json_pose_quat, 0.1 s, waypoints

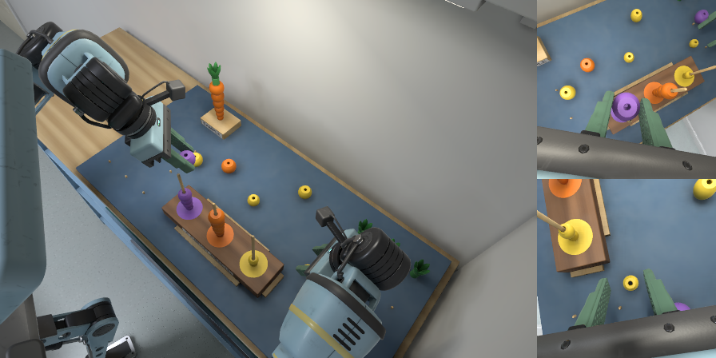R 660 -165 81, -17 43 -88, 94 35 -1, 44. L 513 88 215, 44 -16 -88, -32 -95 1, 33. Base. Camera 449 -342 774, 27 47 -84, 88 -47 3
{"right": {"position": [0.660, -0.165, 0.081], "rotation": [0.200, -0.554, -0.797, -0.134], "gripper": 0.044}, "left": {"position": [0.513, 0.088, 0.215], "rotation": [0.044, 0.957, -0.158, 0.238], "gripper": 0.033}, "base": [0.000, 0.000, 0.000]}

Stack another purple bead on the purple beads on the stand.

{"right": {"position": [0.659, -0.165, 0.059], "rotation": [0.200, -0.555, -0.796, -0.133], "gripper": 0.037}, "left": {"position": [0.491, 0.083, 0.207], "rotation": [0.044, 0.958, -0.159, 0.236], "gripper": 0.032}, "base": [0.000, 0.001, 0.000]}
